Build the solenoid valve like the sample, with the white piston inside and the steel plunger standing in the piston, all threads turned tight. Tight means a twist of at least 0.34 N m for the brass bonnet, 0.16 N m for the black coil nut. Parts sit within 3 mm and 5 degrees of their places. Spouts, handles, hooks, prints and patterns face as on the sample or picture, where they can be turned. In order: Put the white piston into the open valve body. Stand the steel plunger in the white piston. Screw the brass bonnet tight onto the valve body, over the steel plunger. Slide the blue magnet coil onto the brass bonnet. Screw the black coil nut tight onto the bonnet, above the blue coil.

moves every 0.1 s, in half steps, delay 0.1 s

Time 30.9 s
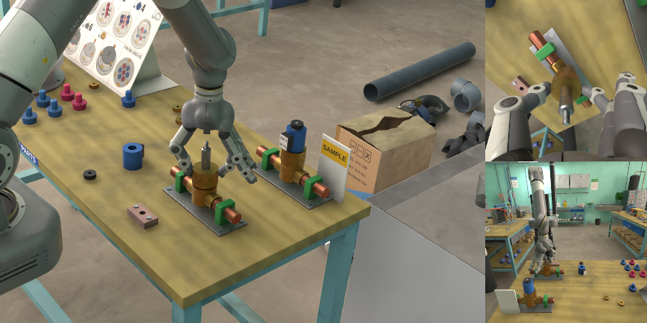C532 R494706577500600500600500491051t500462676i530603674m500536678r470602674e454567519

R498498501500610500500
R500498500500612500500
R500498500500612500500
R500498500500610500500
R500498500500610500500
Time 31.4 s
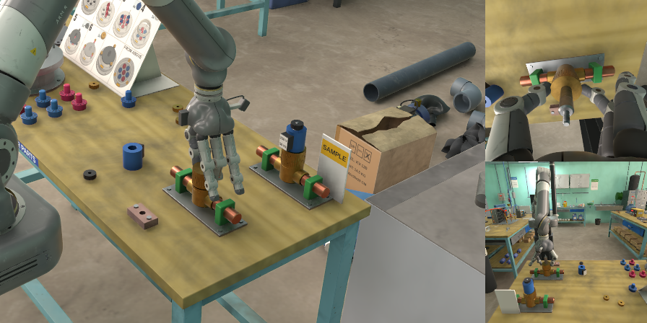C532 R494706577500600500540500408051t500462676i530603674m500536678r470602674e443568526

R500498500500612500500e469514522
R500498500500610500500
R500504500500610500500t500516496i500506496m500475493r500506497
R500504500500594500500t500507499i500502499m500488498r500502499
R499502498500570500500t500499500i500501500m500500501r500499500
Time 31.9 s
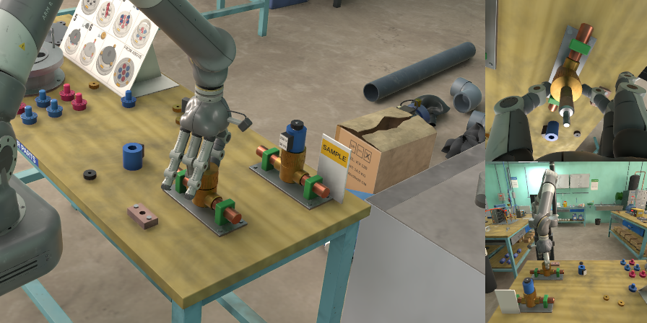C532 R494706577500600500441500419051t500462676i530603673m500536678r470604673e434573533

R500502497500540500500t500498500m500502500r500497502
R500504497500514500500t500497500m500503500
Rt500497500i500499500m500504500r500497502
Rt500495500i500508495m500505500r500508495
R500500500500500500500i500514491r500509494
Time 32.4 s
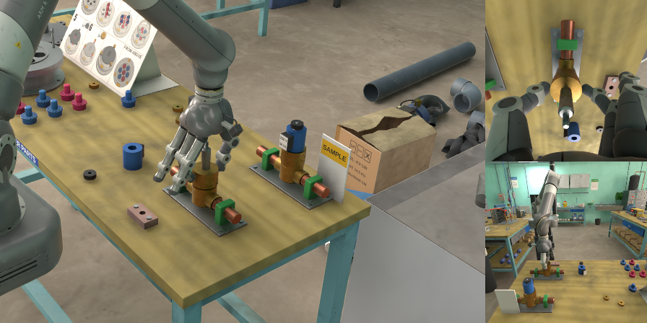C532 R494707577500600500422500437059t500458676i530602674m500540679r470602674e430575535

Rt500497500i500514491r500516489
R500500500500482500500r500510492
R500500500500458500500i500506495
R500498500500430500500i500509493r500511491
R500498500500406500500i500508493r500513490
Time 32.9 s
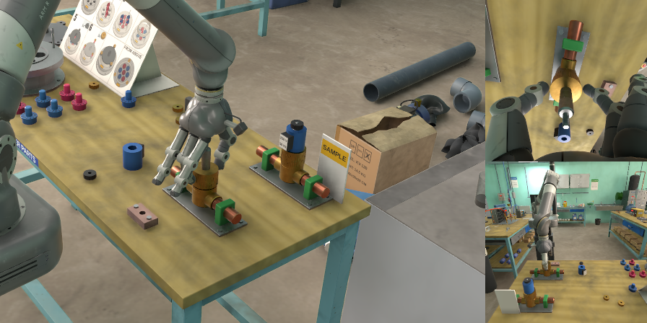C532 R494707577500600500438500422065t500455676i530618663m500543678r470612667e431574534

R500498500502394499500
R502500499502390499500r500505496
R500500500500388500500i500504497r500502498
R500500500498390501500e544488472
R500498500500390500500i500503497
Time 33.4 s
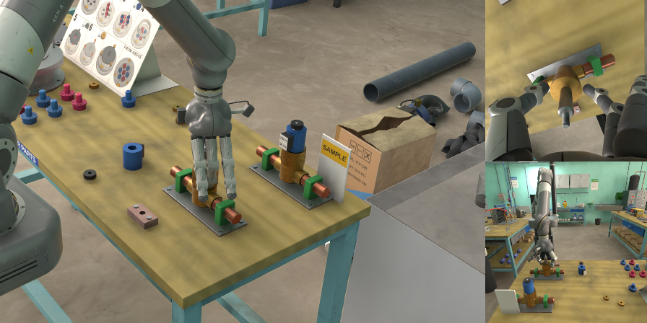C532 R494707577500600500535500406065t500455676i530623659m500543678r470624658e441570528

R502498499501390502500i500501499
R499500498500390500500
R500500500500390500500
R500500500498390501500
R500500500500390500500
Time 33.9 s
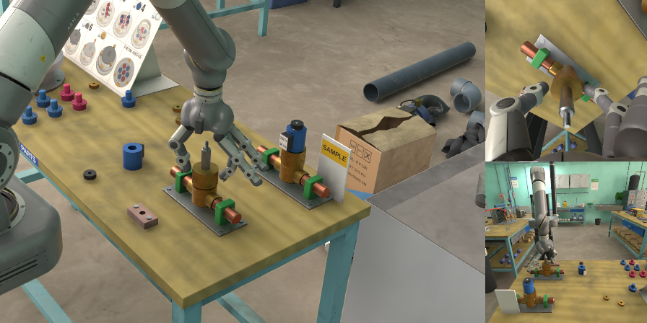C532 R494706577501600500599499485065t500455676i530625657m500543678r470625657e451568521

R500500500501390502500
R499500498500390500500
R502500499500390500500
R500500500498390501500
R500500500498390501500
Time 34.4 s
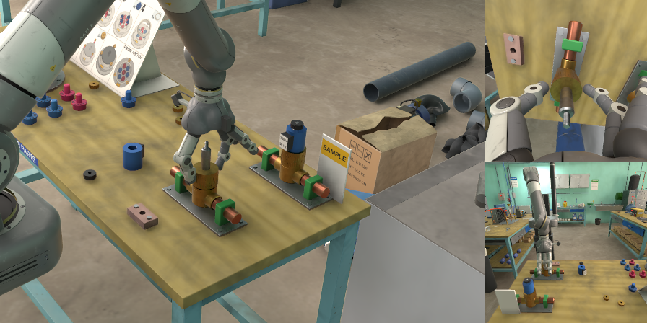C532 R494706577501600500561499580065t500455676i530625657m500543678r470625657e460568514

R500500500500392500500
R502498499500392500500
R502500499500390500500
R500500500500392500500
R500500500500394500500
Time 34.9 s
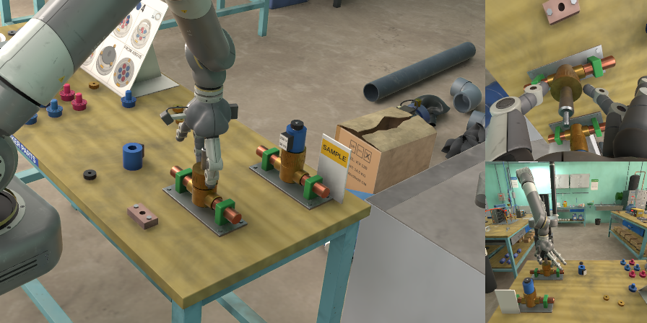C532 R494706577500600500461500592065t500455676i530625657m500543678r470625657e469570508

R500500500500394500500e532516476
R500500500498394501500
R500500500498396501500
R500500500500396500500
R499500498500396500500
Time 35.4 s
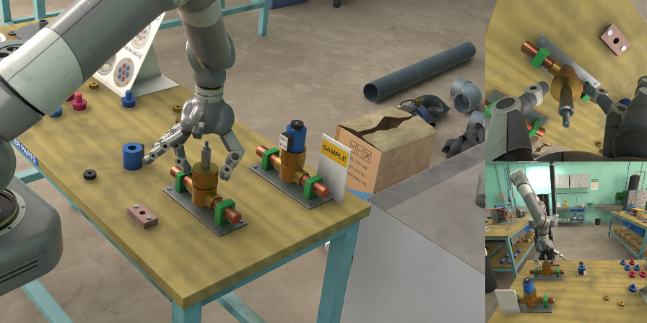C532 R494706577500600500401500515065t500455676i530625657m500543678r470625657e477574503

R499500498500398500500
R500500500500406500500e535526474
R500500500500424500500
R503500500500446500500t500505500m500495499
R498500501500470500500
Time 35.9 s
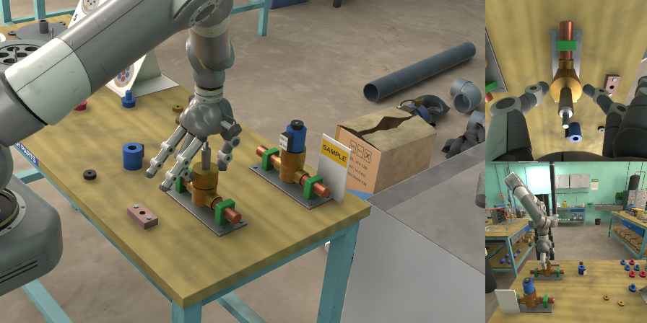C532 R494706576500600500424500435065t500455676i530625657m500543678r470625657e484579497

R498500501500490500500t500505500m500495500
Rt500505500m500495500
R502500499500500500500t500505500
Rt500501500m500498500
Rt500508498i500496504m500486497r500496504
R500500500500508500500t500516496i500493506m500475493r500493506
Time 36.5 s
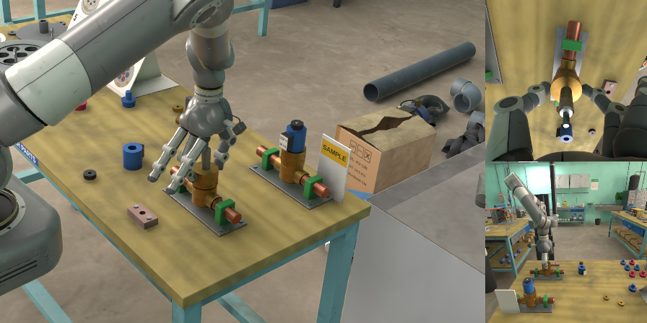C532 R494706577500600500430500428055t500460676i530625657m500538678r470625657e485580497

R500500500500528500500t500520495i500493506m500470491r500493506
R500500500500554500500i500492506r500492506
R499500498500582500500t500520495i500492506m500470491r500492506e460468530
R500500500500598500500i500492506r500492506
R500500500500604500500i500492505r500492505e463476527
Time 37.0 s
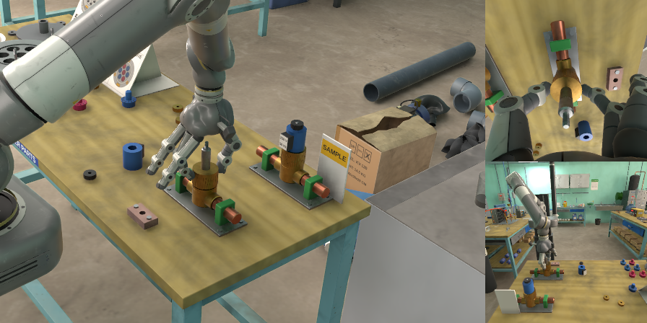C532 R494707577500600500408500461052t500461676i530615665m500536678r470615665e481576500

R500498500500606500500i500492505r500492505
R500500500500606500500i500492505r500493504
R500500500500606500500i500492505r500492504
R500500500500608500500
R500500500500610500500r500494503
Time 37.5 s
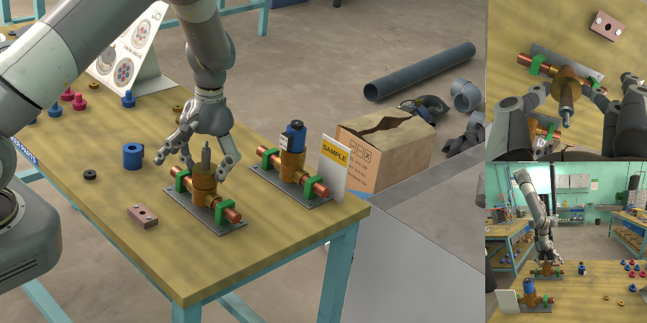C532 R494707577500600500418500557052t500461676i530604672m500536678r470604672e472571506

R500500500500610500500r500494503
R500500500500610500500
R502500499500612500500
R502500499500612500500
R499500498499610498500
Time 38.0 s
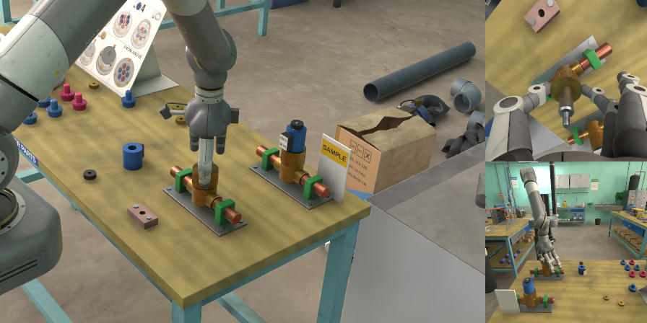C532 R494707577500600500511500599052t500461676i530600675m500536678r470596676e464569512

R499500498499610498500
R500500500500610500500
R502500499500610500500
R500500497500612500500
R500500497500612500500
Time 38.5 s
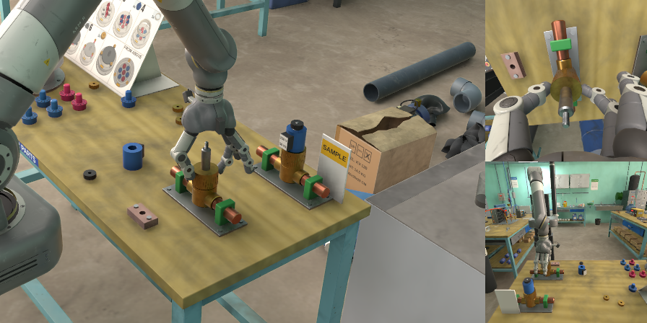C532 R494707577500600500592500539052t500461676i530600675m500536678r470595676e454568519

R502500499500610500500
R500498500500610500500
R502498499500610500500e468506521
R502500499500610500500
R502500499500610500500
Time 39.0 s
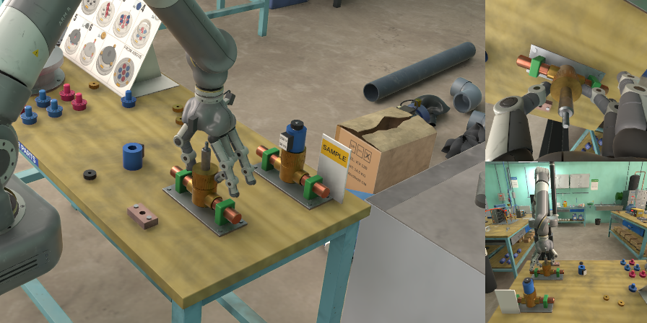C532 R494707577500600500579500438052t500461676i530600675m500536678r470595676e445569526

R500500497499610498500
R500500497500612500500
R502500499500612500500
R502500499500610500500
R502500499500608500500t500516496m500476493e465518523
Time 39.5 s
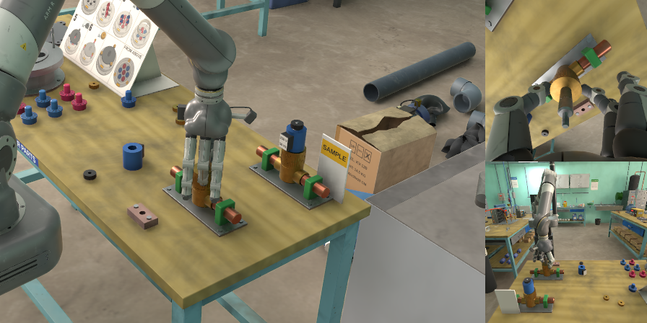C532 R494707577500600500484500401052t500461676i530600675m500536678r470595676e434573533

R502500499500588500500t500506499m500490498
R502498499500564500500t500499500m500501500
R502498499499536498500t500498500m500502500
Rt500496500m500502500
Rt500496500m500503500
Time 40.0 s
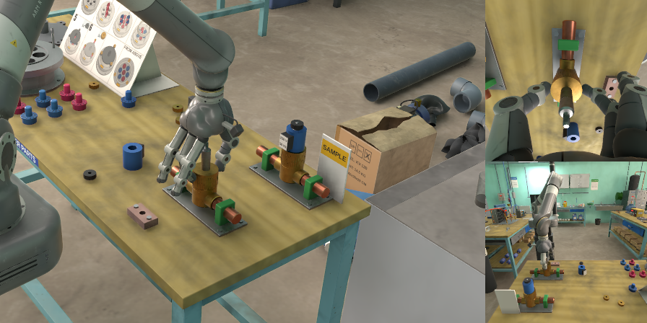C532 R494707577500600500422500437056t500460676i530600675m500539678r470595676e426577538

Rt500495500i500511493m500504500r500513493
Rt500497500i500518488r500517491
R497502500500496500500i500519487m500502500r500517490
R499500498500478500500i500514489r500516489
R500500500500454500500i500509493r500512491
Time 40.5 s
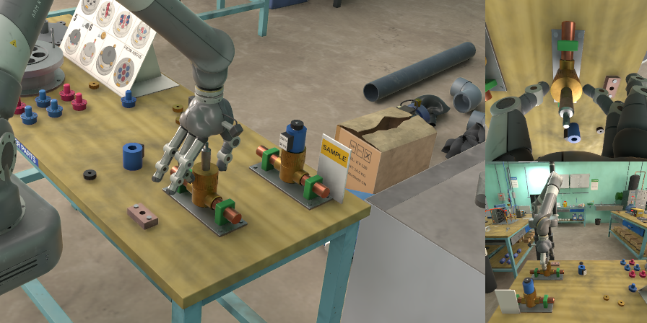C532 R494707576501600500423500437064t500455676i530615665m500543678r470610668e426577538

R500500500501426502500i500506495r500510491
R500500500500402500500r500506495
R500498500500392500500
R500500500500390500500r500505496
R500500500500390500500r500502498
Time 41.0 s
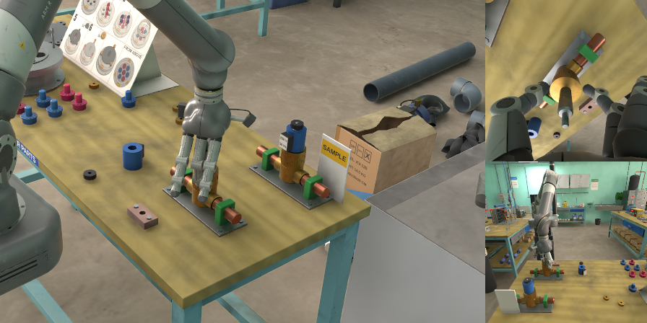C532 R494707576500600500487500401064t500455676i530623658m500543678r470622659e434572533

R500500500498388501500i500502498r500501499
R500498500500390500500r500501499
R500500500501392502500r500503497
R500500500500390500500
R502498499500390500500
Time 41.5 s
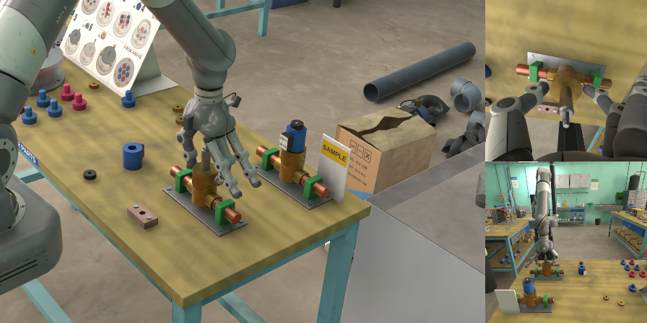C532 R494707577500600500580500440064t500455676i530623659m500543678r470623659e444569526

R499500498498390501500e543496470
R500500500500390500500
R500500500501390502500
R500500500498390501500
R500500500500390500500
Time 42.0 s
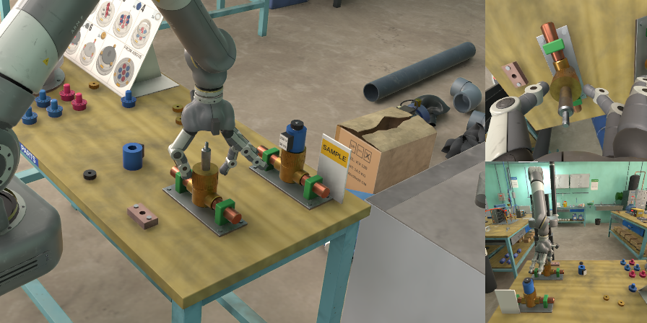C532 R494707577500600500591500542064t500455676i530623659m500543678r470623659e455568518

R500500500500390500500
R500500497500392500500
R502500499498392501500
R500500500498390501500
R500500500500390500500
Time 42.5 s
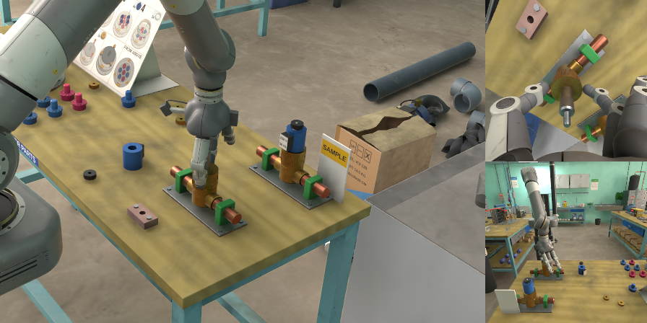C532 R494707576500600500508500600064t500455676i530623659m500543678r470623659e464569512

R500500500500390500500
R500500500500390500500
R500500500500392500500
R500500500500394500500
R500500500500394500500
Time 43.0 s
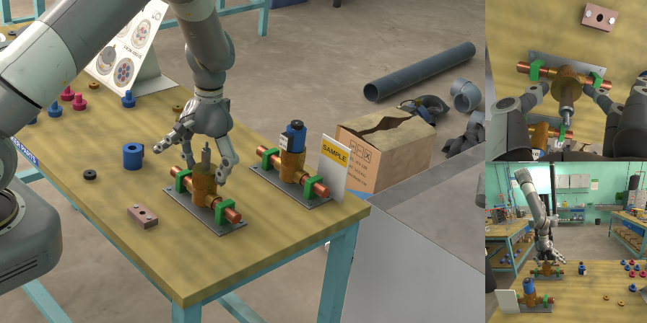C532 R494707577500600500417500556064t500455676i530623659m500543678r470623659e472571506

R500500500498396501500
R500500500498396501500
R500500500500396500500e529518479
R500502500500408500500e537524473
R500500500500430500500t500501500i500502498m500499500r500502498
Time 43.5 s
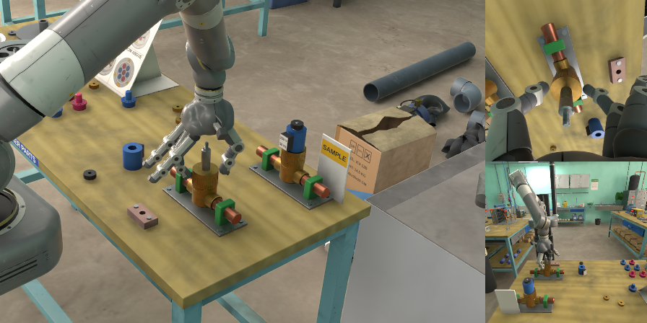C532 R494707577500600500409500459064t500455676i530623659m500543678r470623659e479576501

R500500500500456500500t500505500m500495500
R500500500500480500500
R500500500500494500500t500505500m500495500
R500500500t500505500m500495500
Rt500505500m500499500
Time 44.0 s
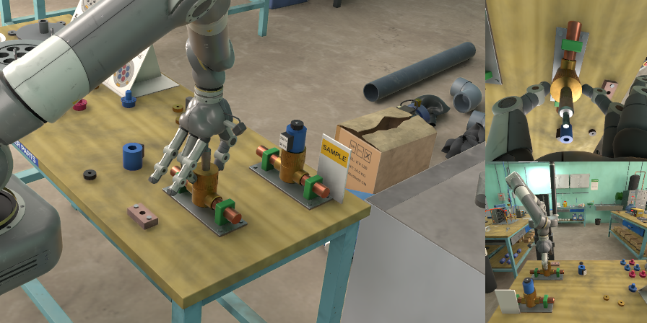C532 R494707577500600500430500428056t500459676i530622659m500539678r470622660e483578498

Rt500504499i500502498m500494499
Rt500511498i500499501m500483496r500499500
R499500498500516500500t500518496i500495504m500472492r500495504
R499500498500540500500t500519495i500492506m500470491r500493506
R500500500500566500500t500521495i500491507m500470491r500494505e475482517
R500500500500590500500i500492506r500495503e454470532
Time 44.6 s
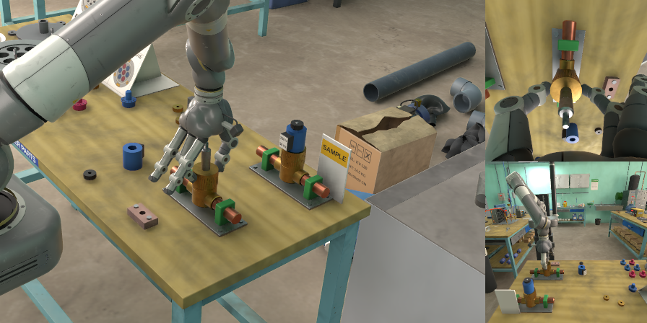C532 R494707577500600500421500439051t500461676i530617663m500536678r470615666e482578499

R500498500500602500500i500492505r500495503
R500498500500604500500i500494504r500497502
R500498500500604500500i500495503
R500498500500608500500i500494503
R500500500502610499500
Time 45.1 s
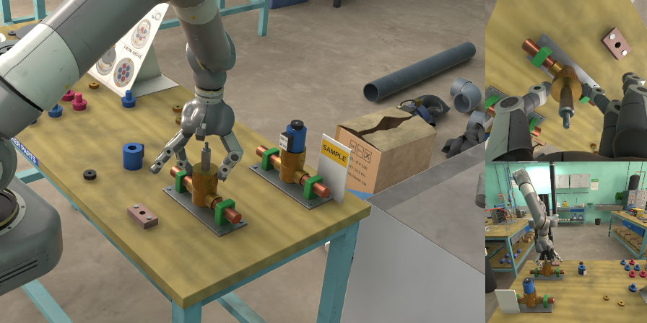C532 R494707577500600500404500528051t500462676i530607671m500536678r470605672e473572506

R500498500500610500500
R500498500500610500500i500495502
R500500500499612498500i500495502
R500498500499614498500i500495502
R502498499500614500500i500496502
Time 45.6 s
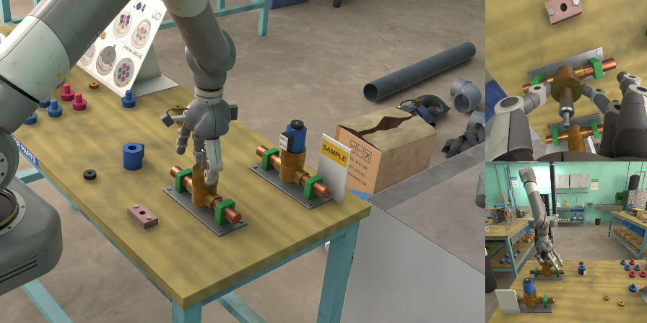C532 R494707577500600500478500598051t500462676i530599674m500536678r470605672e464569512

R502500499500614500500
R502498499500616500500
R502498499500616500500
R502500499500614500500
R502498499500614500500
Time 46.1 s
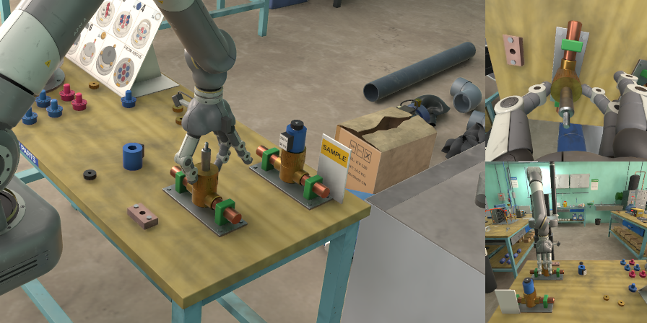C532 R494707577500600500577500563051t500462676i530595676m500536678r470605672e455568518

R502498499500616500500
R500500497498616501500
R500500497498614501500
R500498497500614500500
R500498497500616500500
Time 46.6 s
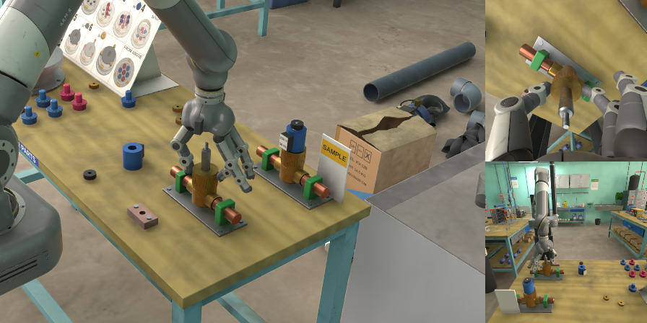C532 R494707577500600500591500459051t500462676i530595676m500536678r470606672e445569526

R500500497500616500500
R500500497500614500500
R500498497500614500500
R499500498500614500500
R499500498500612500500
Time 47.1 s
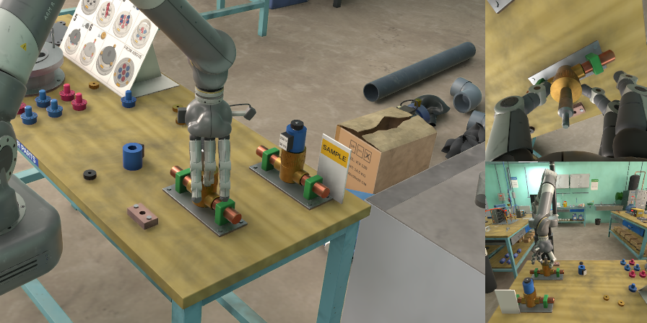C532 R494707577500600500504500400051t500462676i530595676m500536678r470606672e434573533

R499498498500596500500
R500498500500576500500
R500500500500560500500
R500500500500546500500
R498500501500528500500
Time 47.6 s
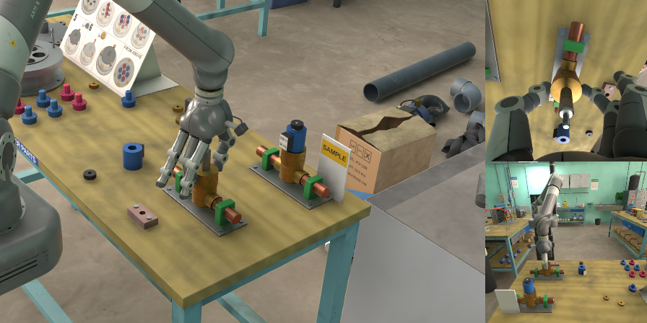C532 R495707576500600500430500428051t500462676i530595676m500536678r470606672e425578539

hold
hold
Rt500515496m500477494r500502499
Rt500505499m500492499r500501500
R498498501501508502500t500499500m500501500
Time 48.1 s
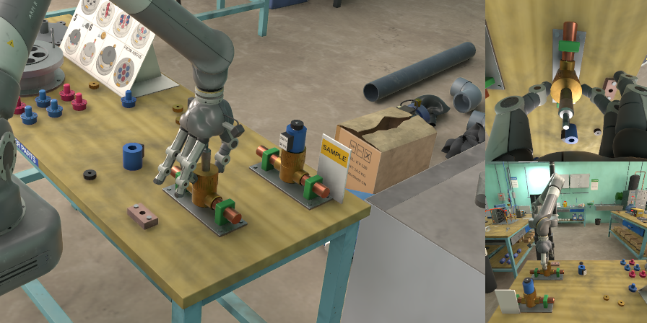C532 R494707576501600500425500434051t500462676i530595676m500536678r470606671e424579540

R498496501t500498500m500502500
R500486500t500497500m500503500
R497470500t500499500m500500499
R488460510500488500500t500498500m500502500
R472460523500464500500t500498500i500512494r500508494
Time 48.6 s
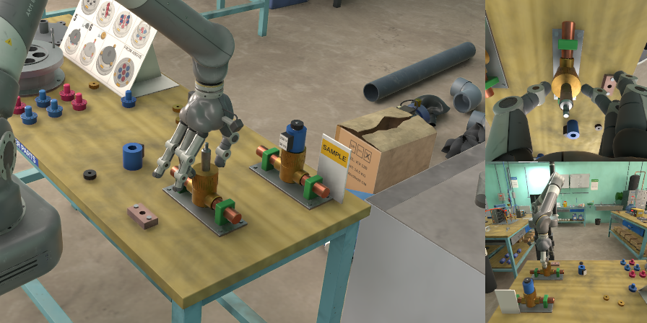C532 R494703577500600500424500436056t500459676i530595676m500539678r470605672e423577539

R450464543500434500500i500519489r500507495
R433468560500410500500i500523485r500514490
R423472567499398498500i500516489r500512491
R420476570499392498500i500512491
R418478574500390500500i500507495
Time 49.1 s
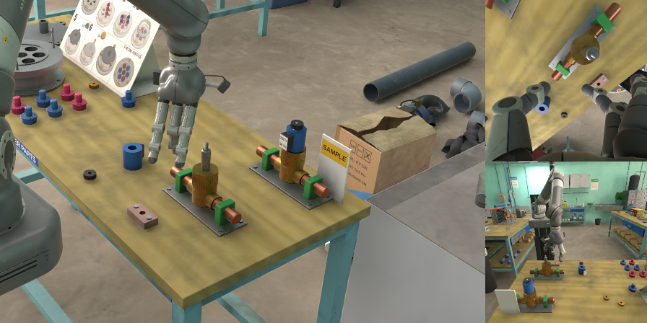C532 R477694591501600500489500401060t500458676i530618662m500541678r470615665e419570534

R418480574500390503500i500505496r500505496
R419484571500390503500
R422492569501390502500r500505496
R431518561501390502500i500501499r500505496
R444548551500396500500r500505495
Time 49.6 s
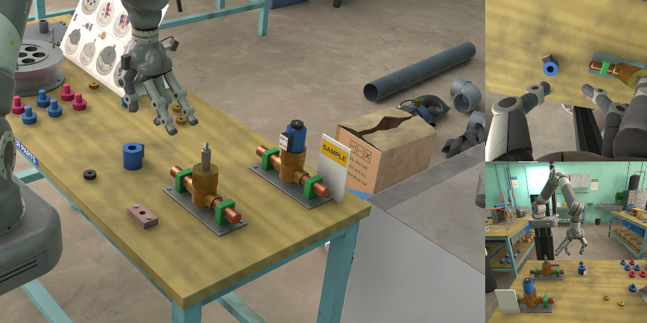C532 R455690611500600500582500443060t500458676i530624658m500541678r470620661e418570534

R461574534501414502500
R478582518501438502500r500504496
R494568505503462500500
R500544500503478500500
R503520497
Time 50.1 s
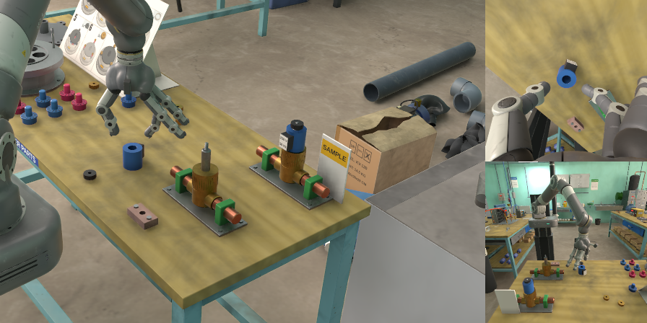C532 R448708618500600500600500503060t500458676i530624657m500541678r470621660e422581541

R502506499
Rr500505496
R499500498500500500500
hold
Rr500501499
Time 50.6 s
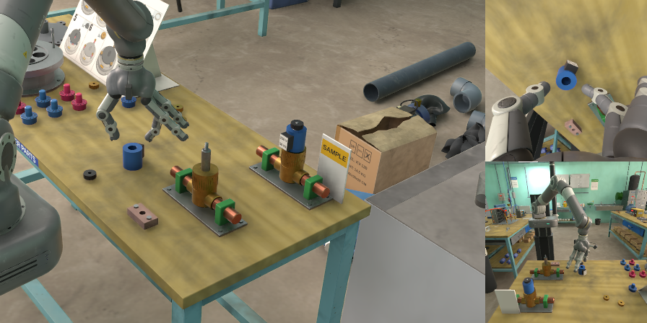C532 R448710617500600500600500505060t500458676i530625657m500541678r470624657e422582542

hold
hold
R501516502
R501532502
R501540502
R500538500t500504500m500495500
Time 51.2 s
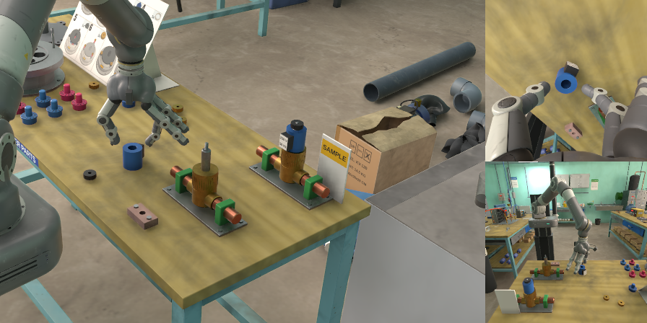C532 R448714618500600500600500505060t500458676i530625657m500541678r470625657e423584543

R502532499t500505500
R502524499t500505500m500495500
Rt500505500m500495500
Rt500506500m500494500
hold
